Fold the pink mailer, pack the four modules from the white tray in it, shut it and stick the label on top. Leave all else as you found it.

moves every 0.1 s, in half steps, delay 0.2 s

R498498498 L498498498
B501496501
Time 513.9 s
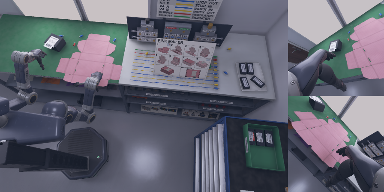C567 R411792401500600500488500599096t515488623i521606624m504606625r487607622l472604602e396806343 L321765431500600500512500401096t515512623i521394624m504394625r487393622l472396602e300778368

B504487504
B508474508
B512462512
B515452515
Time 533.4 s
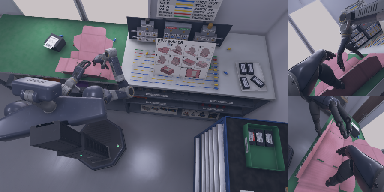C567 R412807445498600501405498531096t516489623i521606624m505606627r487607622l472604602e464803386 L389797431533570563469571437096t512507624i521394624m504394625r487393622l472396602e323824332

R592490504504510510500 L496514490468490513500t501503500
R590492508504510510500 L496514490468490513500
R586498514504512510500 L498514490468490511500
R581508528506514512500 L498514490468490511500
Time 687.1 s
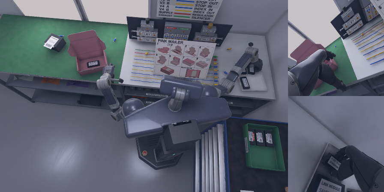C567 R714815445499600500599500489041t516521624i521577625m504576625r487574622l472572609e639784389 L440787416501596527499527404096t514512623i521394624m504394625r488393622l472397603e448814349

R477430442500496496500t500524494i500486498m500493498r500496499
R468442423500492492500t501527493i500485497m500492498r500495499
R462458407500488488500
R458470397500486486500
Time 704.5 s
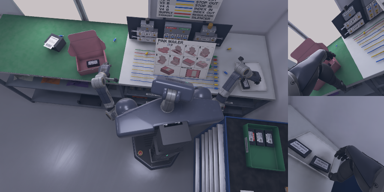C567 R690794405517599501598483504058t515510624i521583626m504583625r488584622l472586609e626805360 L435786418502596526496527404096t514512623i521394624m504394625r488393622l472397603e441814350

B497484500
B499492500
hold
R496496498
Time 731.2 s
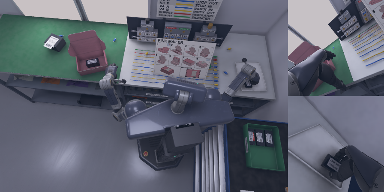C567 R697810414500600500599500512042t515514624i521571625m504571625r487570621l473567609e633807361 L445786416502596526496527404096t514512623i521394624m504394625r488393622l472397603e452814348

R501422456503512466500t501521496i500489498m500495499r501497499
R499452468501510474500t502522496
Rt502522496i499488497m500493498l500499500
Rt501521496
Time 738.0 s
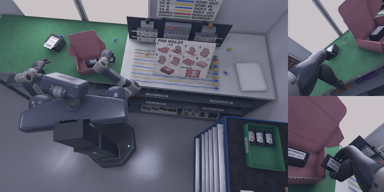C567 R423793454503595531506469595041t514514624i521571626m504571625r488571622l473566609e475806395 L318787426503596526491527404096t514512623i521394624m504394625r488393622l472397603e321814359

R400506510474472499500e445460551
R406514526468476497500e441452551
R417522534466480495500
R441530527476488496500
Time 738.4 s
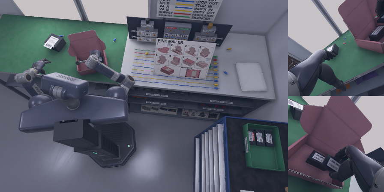C567 R400794453498599515483485597041t514515624i521571626m504571625r488571622l473566609e465800405 L318787426503596526491527404096t514512623i521394624m504394625r488393622l472397603e321814359

R464536517490494498500
R486536508498498500500
R498532502
R504520500
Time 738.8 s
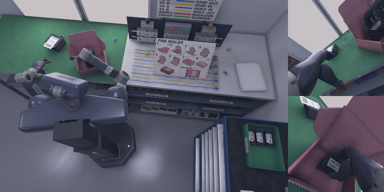C567 R388801458501600500474500597041t514515624i521571626m504571625r488571622l473566609e456794410 L317787427503596526491527404096t514512623i521394624m504394625r488393622l472397603e321814359

hold
hold
hold
hold
Rt502515498
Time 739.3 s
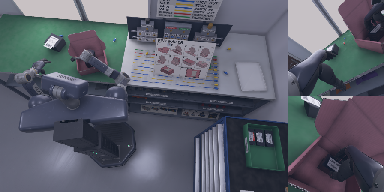C567 R388805458500600500475500597041t514515624i521571626m504571625r488571622l473566609e456796409 L318787426503596526491527404096t514512623i521394624m504394625r488393622l472397603e321814359

R504498498
R506498498
hold
hold
hold
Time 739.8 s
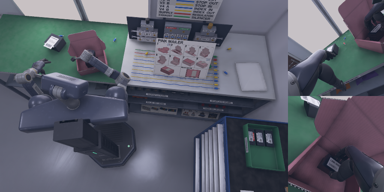C567 R389805458500600500475500597041t515514625i521571626m504571625r488570622l473566609e457796408 L318787426503596526491527404096t514512623i521394624m504394625r488393622l472397603e321814359

Rt500508499i500496499m500498499r500499500
Rt499500500i500499500m500499500r500500501
Rt500498500i500501500m500502500r500502500l500502500
Rt500497500i500503500m500503500r500503500l500503500
Rt500497500i500504500m500504500r500505499l500505500
Rt500494500i500511500m500510500r500511500l500512500
Rt500496500m500510500r500511500l500515500
Rt500499500
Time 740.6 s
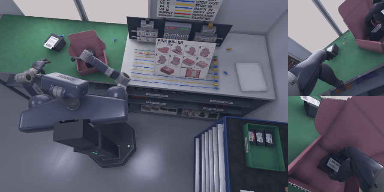C567 R389805458500600500475500597048t515511625i521574626m504574625r488573622l473569609e457796408 L318787426503596526491527404096t514512623i521394624m504394625r488393622l472397603e321814359

Rt500502500m500503500
Rl500503500
R504480496502500502500t500501500i500501500m500501500r499501499l500503500
R510442490504498502500
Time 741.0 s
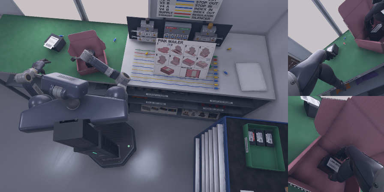C567 R389805458500600500475500597060t515508625i521583626m504583625r488584622l473584609e457796408 L318787426503596526491527404096t514512623i521394624m504394625r488393622l472397603e321814359

R518418480516494506500t500492500i500509500m500509500r500508500l500508498
R527414469534488511500t500491500m500509500r500509500l500508498e536502497
R537422461546484515500r500507500l500504499e556522479
R541426457550484517500t500489500i500511500m500511500r500511500l500507497e557534467
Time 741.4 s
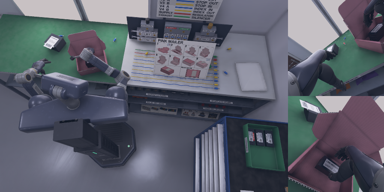C567 R390795457498600506473494596062t515508625i521586626m504586625r487586621l473588609e457794410 L317787427503596526491527404096t514512623i521394624m504394625r488393622l472397603e321814359

R533444465540488515500t500491500l500507497
R516474482l500506498
Rl500503499
R500500500
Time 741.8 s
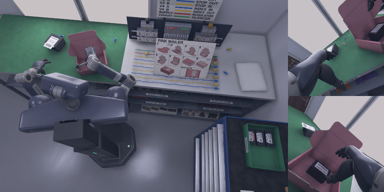C567 R397779450484591538466459585090t515494625i521600626m504599626r487600622l473598606e468800404 L318787426503596526491527404096t514512623i521394624m504394625r488393622l472397603e321814359

hold
R502484510512498504500t500498499i500502499m500502500r500502500l499502499
R499460532530496513500
R499446546542494521500t500497499i500504499m500503500r500503500l499503498
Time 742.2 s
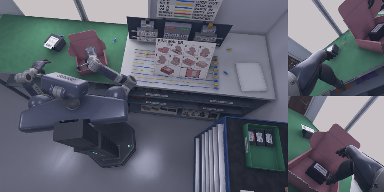C567 R397778450484591539466458584093t515493624i521601626m504601625r488601622l473600605e469800404 L318787427503596526491527404096t514512623i521394624m504394625r488393622l472397603e321814359

R499440552548494523500l500502499
R497442552548494523500t500497499i500506498m500503500r500503500l500503498
R495446554546494521500l500503498e513520472
R493460556534496517500i500503499e508506490
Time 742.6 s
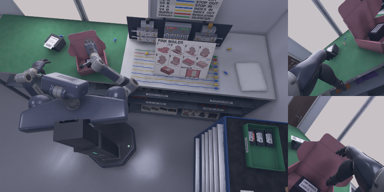C567 R396767460472574561470432567096t515490623i521602626m504604625r487604622l472601604e472804399 L318787426503596526491527404096t514512623i521394624m504394625r488393622l472397603e321814359

R489478560518498510500
R485494558
R487506548
R493516528
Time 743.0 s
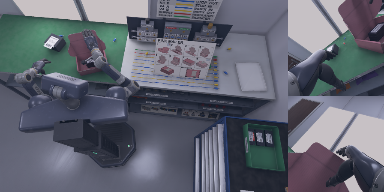C567 R394758473462553576476415548096t515488623i521605625m504606625r487607622l473601604e474805397 L318787426503596526491527404096t514512623i521394624m504394625r488393622l472397603e321814359

R498524510
R506522490500500500500
R511510468
R513506456l499502499
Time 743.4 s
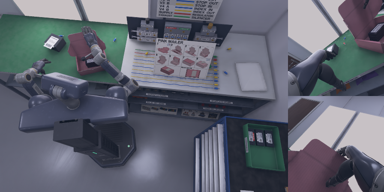C567 R392761480462553576477415547096t515488623i521606624m504606625r487607622l473601604e472805398 L318787427503596526491527404096t514512623i521394624m504394625r488393622l472397603e321814359

R513512454i500496501l499503499
R513518456l499503498
R513526460i500494502
R513536464i500492503e507526452
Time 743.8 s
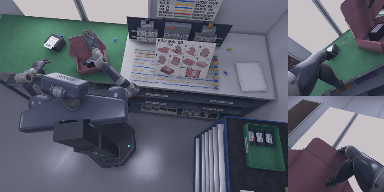C567 R394763472462552576477415547096t515488623i521610623m504606625r487607622l472603603e473809392 L318787426503596526491527404096t514512623i521394624m504394625r488393622l472397603e321814359

R513546470l500499501
R512554478494500496500i499489504
R512560486488502494500i499485506l500499501
R508560496486502494500i499485505
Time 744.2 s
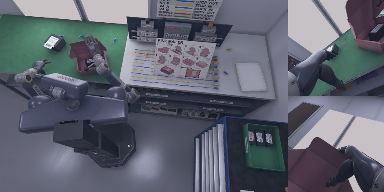C567 R397766463461550577477414545096t515488623i522614621m504606625r487607622l472605602e474815382 L318786426503596527491527404096t514512623i521394624m504394625r488393622l472397603e321814358

R506552504486500492500i499491503l500501500
R502548512486500492500i499493502
R498546522484502492500
R496538524486502494500
